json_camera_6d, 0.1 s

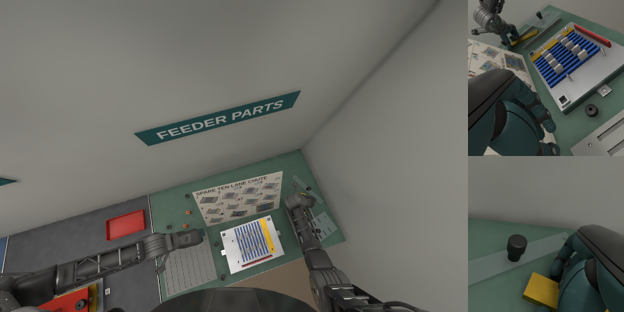R 408 245 971, 6 12 99, 98 17 -8, 26, tips 16 19 107, 16 75 108, 6 44 74, -10 40 65. L -179 388 767, 0 36 93, -98 20 -8, 13, tips 15 -33 124, 21 -61 125, 4 -60 125, -13 -61 122. Base. Head 0 69. Camera 993, 0 -36 -93
{"right": {"position": [0.408, 0.245, 0.971], "rotation": [0.181, -0.978, 0.105, 0.982, 0.173, -0.081], "gripper": 0.026, "thumb": [0.016, 0.019, 0.107], "index": [0.016, 0.075, 0.108], "middle": [0.006, 0.044, 0.074], "ring": [-0.010, 0.040, 0.065]}, "left": {"position": [-0.179, 0.388, 0.767], "rotation": [0.213, 0.911, -0.353, -0.977, 0.198, -0.079], "gripper": 0.013, "thumb": [0.015, -0.033, 0.124], "index": [0.021, -0.061, 0.125], "middle": [0.004, -0.060, 0.125], "ring": [-0.013, -0.061, 0.122]}, "base": [0.000, 0.000, 0.000], "head": [0.000, 1.201]}

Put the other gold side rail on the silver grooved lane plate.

{"right": {"position": [0.408, 0.247, 0.974], "rotation": [0.181, -0.978, 0.102, 0.982, 0.174, -0.075], "gripper": 0.026, "thumb": [0.016, 0.018, 0.107], "index": [0.016, 0.075, 0.107], "middle": [0.006, 0.044, 0.074], "ring": [-0.010, 0.041, 0.066]}, "left": {"position": [-0.179, 0.388, 0.767], "rotation": [0.213, 0.911, -0.353, -0.977, 0.198, -0.079], "gripper": 0.012, "thumb": [0.015, -0.033, 0.124], "index": [0.021, -0.060, 0.124], "middle": [0.004, -0.061, 0.125], "ring": [-0.013, -0.061, 0.122]}, "base": [0.000, 0.000, 0.000], "head": [0.002, 1.198]}
